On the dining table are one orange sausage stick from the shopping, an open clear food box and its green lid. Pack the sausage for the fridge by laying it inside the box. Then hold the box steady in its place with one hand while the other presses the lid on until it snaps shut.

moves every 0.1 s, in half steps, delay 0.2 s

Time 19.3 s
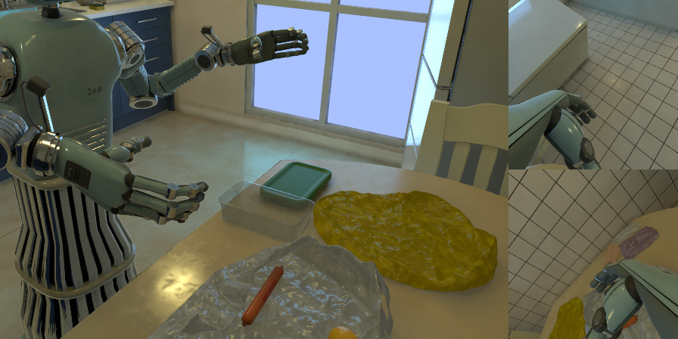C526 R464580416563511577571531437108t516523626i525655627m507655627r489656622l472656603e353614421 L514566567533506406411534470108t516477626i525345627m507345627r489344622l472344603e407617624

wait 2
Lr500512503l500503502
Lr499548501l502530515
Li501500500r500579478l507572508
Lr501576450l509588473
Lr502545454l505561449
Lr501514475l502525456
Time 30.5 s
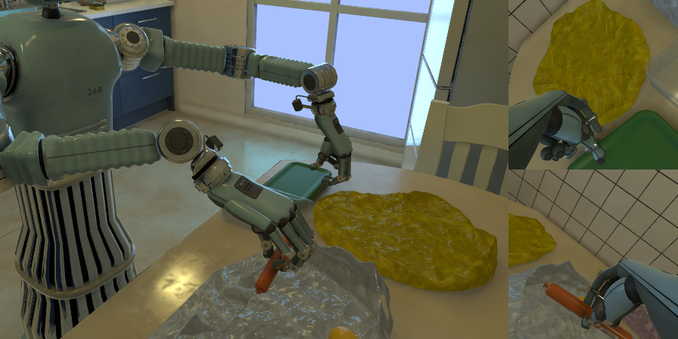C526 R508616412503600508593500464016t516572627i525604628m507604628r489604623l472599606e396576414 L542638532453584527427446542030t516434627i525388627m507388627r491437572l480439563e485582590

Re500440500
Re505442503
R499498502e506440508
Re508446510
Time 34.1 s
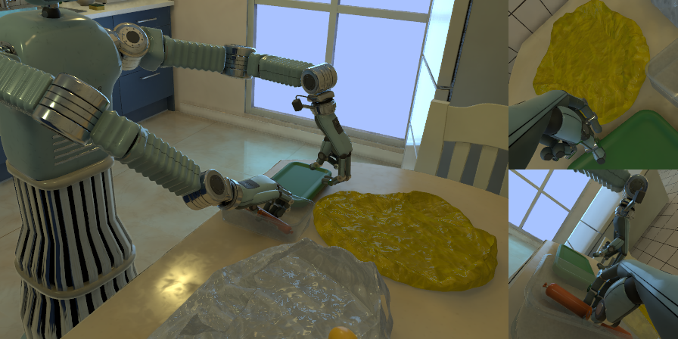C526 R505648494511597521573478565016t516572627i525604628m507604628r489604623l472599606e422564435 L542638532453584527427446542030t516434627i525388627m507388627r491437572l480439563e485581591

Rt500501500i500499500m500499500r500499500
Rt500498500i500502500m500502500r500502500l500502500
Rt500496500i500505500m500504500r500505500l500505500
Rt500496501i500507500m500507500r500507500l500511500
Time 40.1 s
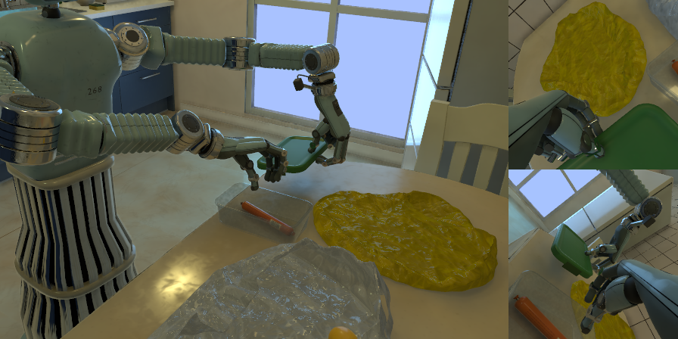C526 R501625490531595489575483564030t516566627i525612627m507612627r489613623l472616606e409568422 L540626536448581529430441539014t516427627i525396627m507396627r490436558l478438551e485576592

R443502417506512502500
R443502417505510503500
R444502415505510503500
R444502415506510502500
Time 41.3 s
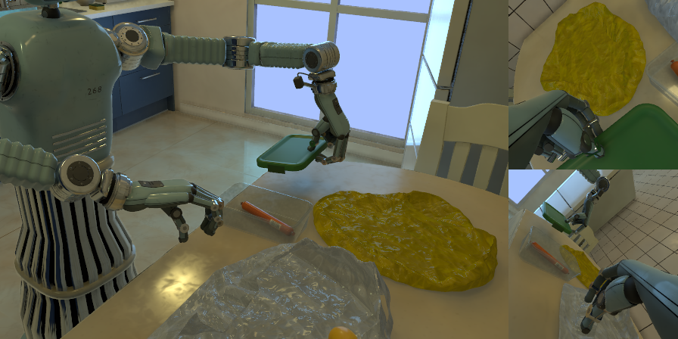C526 R469626441527596494587478544030t516566627i525612627m507612627r489613623l472616606e362557405 L539626536448581529430441539014t516427627i525396627m507396627r490436558l478438551e485576592

R500500500
hold
L497498497500504500500
L492500490502508501500
L487500480502514501500
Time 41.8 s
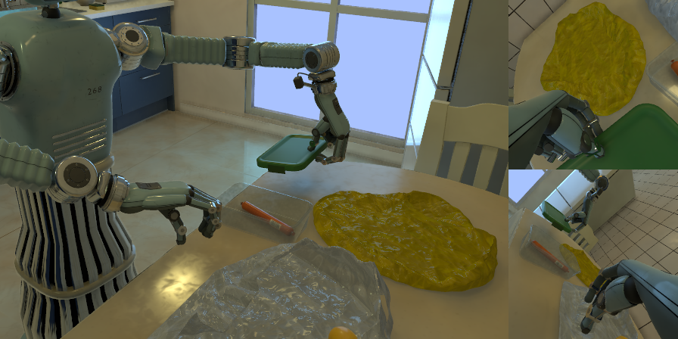C526 R469626440527596494587479544030t516566627i525612627m507612627r489613623l472616606e361557405 L539626536448581529430441540014t516427627i525396627m507396627r490436558l478438551e485576592

L479500468502522501500
L471498459504530501500
L466498454504534501500
L465500452504534501500
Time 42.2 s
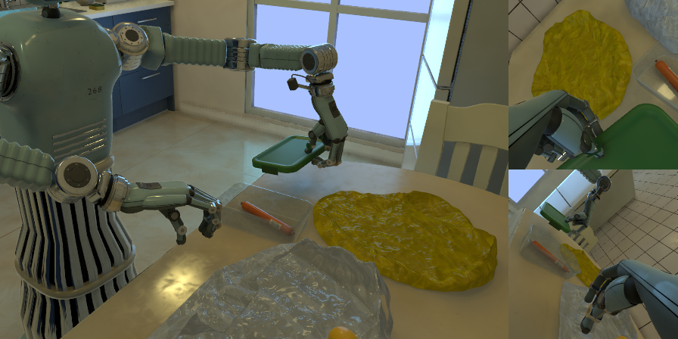C526 R469626440527596494587479544030t516566627i525612627m507612627r489613623l472616606e361557405 L536626531453580537436440548014t516427627i525396627m507396627r490436558l478438551e486576590

L465500452506534502500
L465500452506536502500
L465500452504536501500
L465500454504536501500
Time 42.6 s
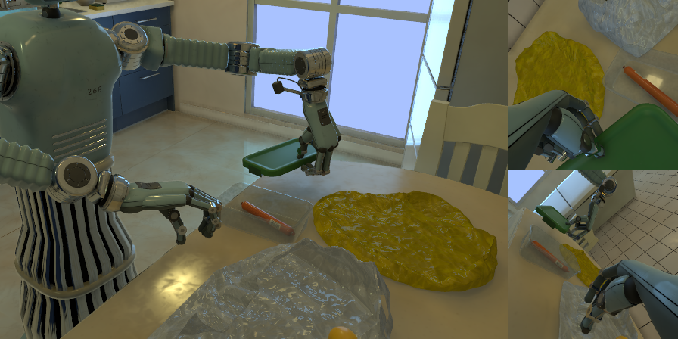C526 R469626440527596494587479544030t516566627i525612627m507612627r489613623l472616606e361557405 L529626521464578551451437560014t516427627i525396627m507396627r490436558l478438551e488578584

L465500454504536501500
L465500454504536501500
L465502454504536501500
L462502455504536501500t502489496
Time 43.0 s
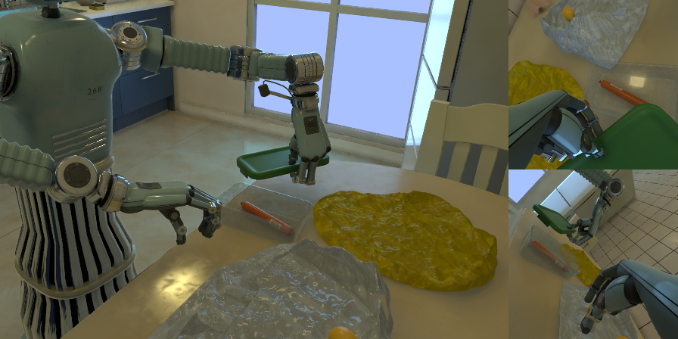C526 R469626440527596494587479544030t516566627i525612627m507612627r489613623l472616606e361557405 L522626511480576562469435570014t516427627i525396627m507396627r490436558l478438551e490579576

L462502457504534501500
L462502457504534501500
L462504457504536501500
L461506459504536501500
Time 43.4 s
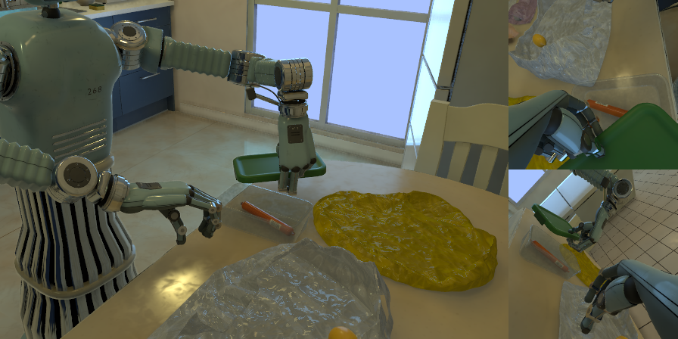C526 R469626440527596494587479544030t516566627i525612627m507612627r489613623l472616606e361557405 L515627502497574568489433573014t517427627i525396627m507396627r490436558l478438551e491581568

L459508460506536502500
L459506460504536501500
L458508462504534501500
L460508465504534501500
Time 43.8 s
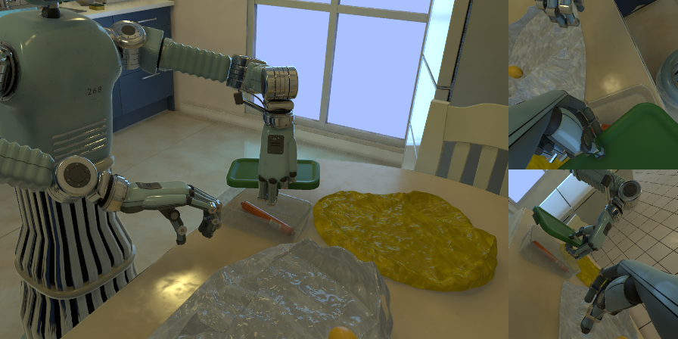C526 R469626440527596494587479544030t516566627i525612627m507612627r489613623l472616606e361557405 L507628493516571568510430571014t517427627i525396627m507396627r490436558l478438551e492582559

L461508467504532501500
L468506473504526501500
L478504482502518501500
L487502488500512500500
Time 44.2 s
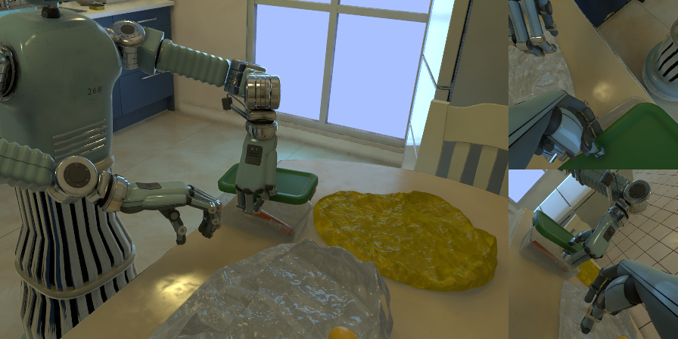C526 R469626440527596494587479544030t516566627i525612627m507612627r489613623l472616606e361557405 L499630485532569565527428564014t517427627i525396627m507396627r490436558l478438551e491583550

hold
hold
hold
hold
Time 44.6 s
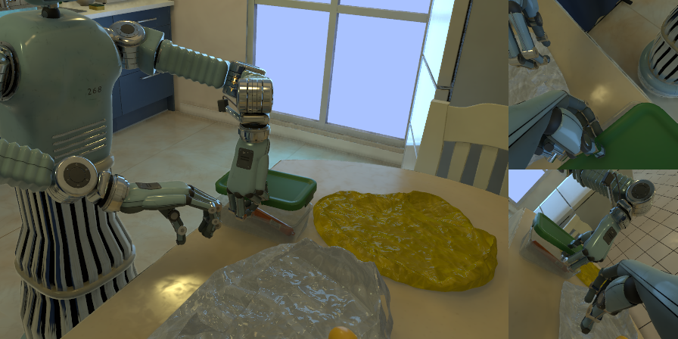C526 R469626440527596494587479544030t516566627i525612627m507612627r489613623l472616606e361557405 L497630482537569562532428561014t517427627i525396627m507396627r490436558l478438551e490583547

L494506492502500499500
L489514485503500497500
L487516480503502495500
L489514480503502495500
L493512488
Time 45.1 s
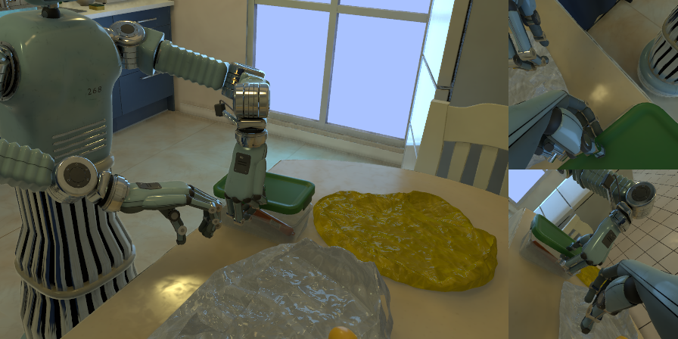C526 R469626440527596494587479544030t516566627i525612627m507612627r489613623l472616606e361557405 L496632480538567563531426560014t517427627i525396627m507396627r490436558l478438551e490584545

L497512495
L502512501
L504508499
L507504496
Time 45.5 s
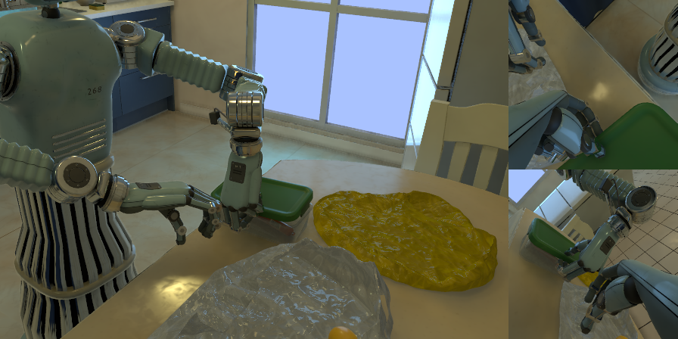C526 R469626440527596494587479544030t516566627i525612627m507612627r489613623l472616606e361557405 L495635478540566564530425559014t517427627i525396627m507396627r490436558l478438551e489585542

L507502496
L505504497502500501500
L502508499505500503500
L501508498507500506500
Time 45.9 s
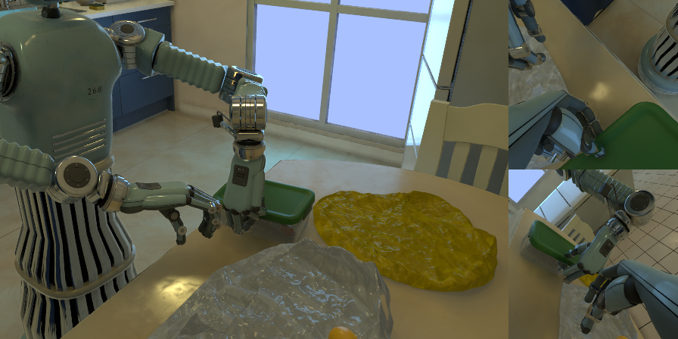C526 R469626440527596494587479544030t516566627i525612627m507612627r489613623l472616606e361557405 L497637477540566564530425559014t517427627i525396627m507396627r490436558l478438551e489586541

L500508500505500505500
L501506504503500503500
L502504507
L504500509
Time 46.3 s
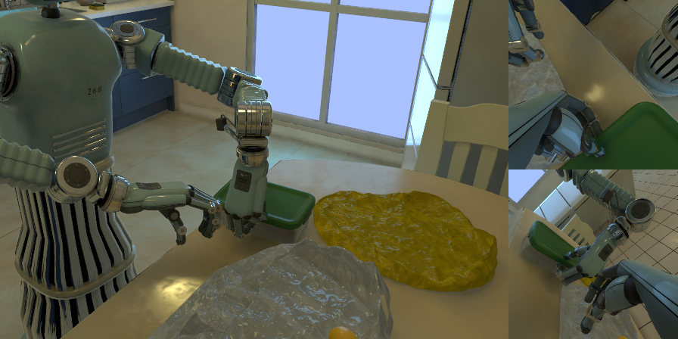C526 R469626440527596494587479544030t516566627i525612627m507612627r489613623l472616606e361557405 L497638477537565567533424556014t517427627i525396627m507396627r490436558l478438551e488586538

L504500509
L502500507495500503500
L501500502491500504500e505498520
L501500502490500506500
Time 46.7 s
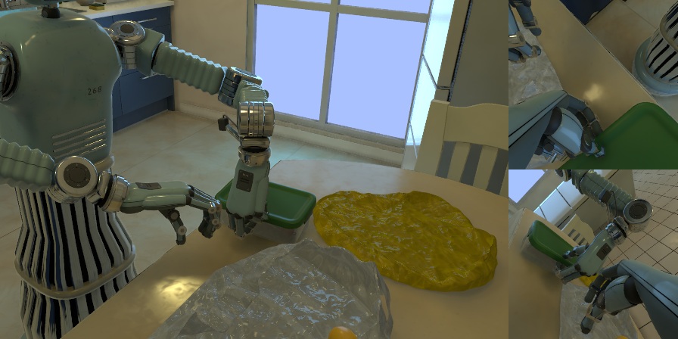C526 R469626440527596494587479544030t516566627i525612627m507612627r489613623l472616606e361557405 L497639479537565567533424556014t517427627i525396627m507396627r490436558l478438551e488586539

L499500502490500506500
L499500502493500504500
Lt501492497i500504499m499505499
Lt500497499i500502500m500502500l500499500
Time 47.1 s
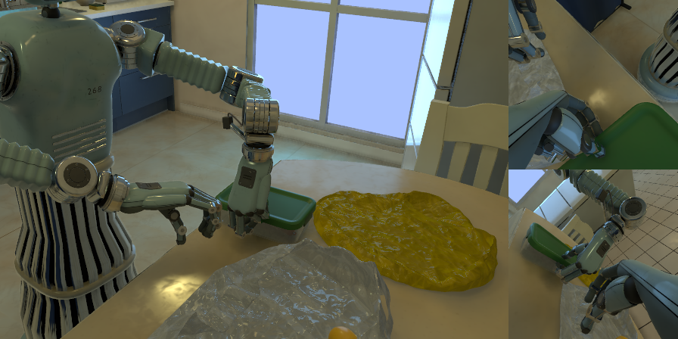C526 R469626440527596494587479544030t516566627i525612627m507612627r489613623l472616606e361557405 L497639479534571562536430561014t517427627i525396627m507396627r490436558l478438551e489587544

Lt500501500i500499500m500499500l500500501
Lt500503500i500497500m500497500l500501500
Lt500504502i500495500m500495500l501501500
Lt500507500i500490500m500490500r501502504l501500502
Lt500505498i500494500m500493500r501503506l502501507
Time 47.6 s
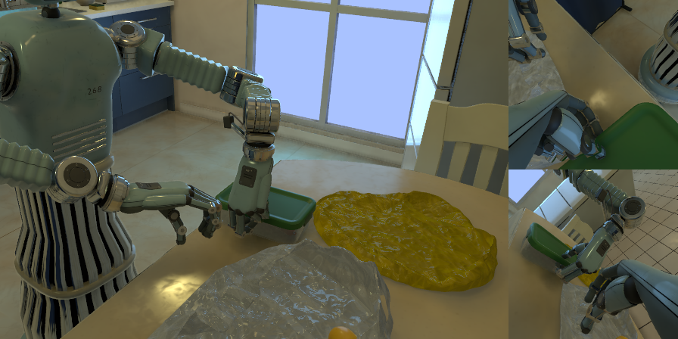C526 R469626440527596494587479544030t516566627i525612627m507612627r489613623l472616606e361557405 L497639479534572561536430562018t517429627i526394628m507395627r490436558l478438552e489587544

Lt499506499r500501508l501501505
Lr500500505l502503505
Lt500499499r500500503l501501504
Lr500500503
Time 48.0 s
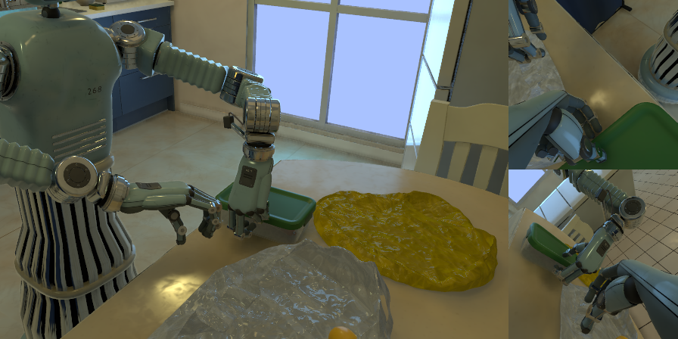C526 R469626440527596494587479544030t516566627i525612627m507612627r489613623l472616606e361557405 L498639479534571561536430562033t516436628i526386628m507386627r491438564l479439557e489587544

Lr500500503l501500502
Lr500500503l501499502
Lr500500503l501499502
Lr500499502
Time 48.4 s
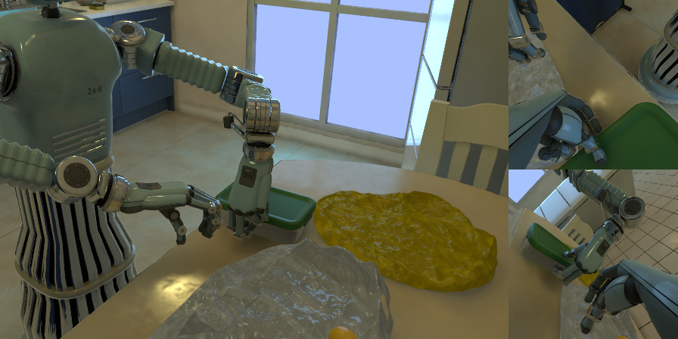C526 R469626440527596494587479544030t516566627i525612627m507612627r489613623l472616606e361557405 L498639479534571561536430562032t516435627i526387628m507386627r491438568l479440561e489587544

hold
L498498499t500504500i500497500m500497500
L494496492
L492490483498498501500
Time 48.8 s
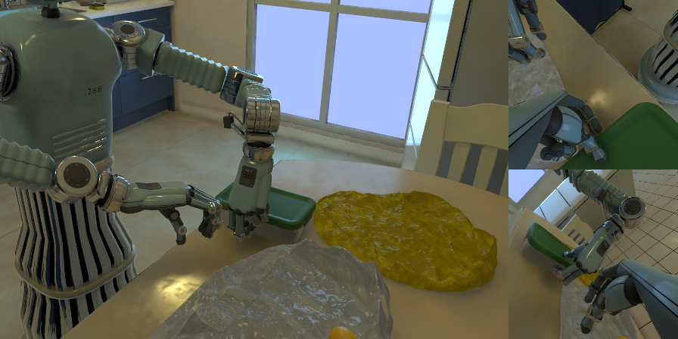C526 R469626440527596494587479544030t516566627i525612627m507612627r489613623l472616606e361557405 L498639479534571561536430562032t516435627i526387628m507386627r491437571l480439563e489587544

L493476486493492504500
L496462493488486507500
L502450501485480511500
L507444504480476513500
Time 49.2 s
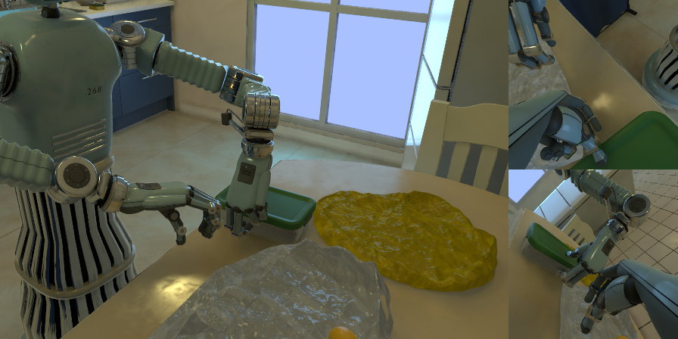C526 R469626440527596494587479544030t516566627i525612627m507612627r489613623l472616606e361557405 L496636476530574560535433566037t516437627i526384627m507384627r491437571l480439563e489586543

L522454510478474513500
L537470518478474513500
L551486526478474515500
R501498502 L558496530478472515500
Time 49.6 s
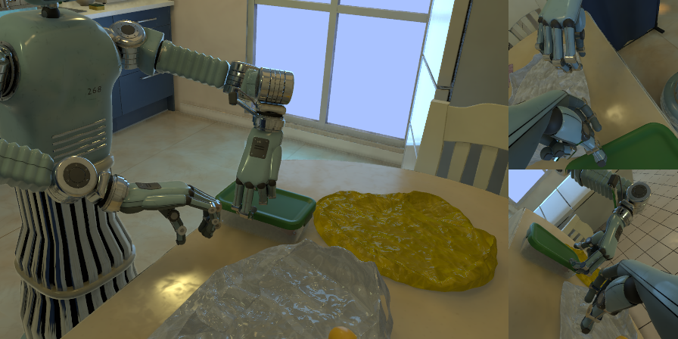C526 R469626440527596494587479544030t516566627i525612627m507612627r489613623l472616606e361557405 L498626477512585552528447580037t516437627i526384627m507384627r491437571l480439563e490585551

R508498510499500502500 L562500533480472513500
R517500523499500504500 L562500533480474513500
R530500543499500504500 L562502533478474513500
R544498561498500506500 L560502532478474513500
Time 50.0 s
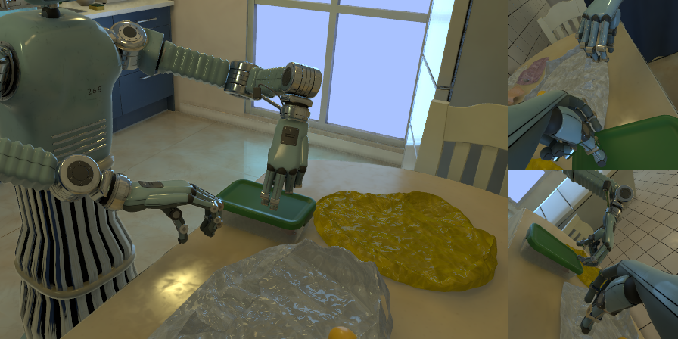C526 R470626441526596494587480544030t516566627i525612627m507612627r489613623l472616606e362557405 L510625483493593537514464592037t516438627i526384627m507384627r491437571l480439563e490587562

R554498572498500508500 L560502532478474513500
R558496577498500508500e583512513 L562502533478472513500
R560496580496500507500 L562502533478472513500
R560496580496500507500 L560502532478474513500
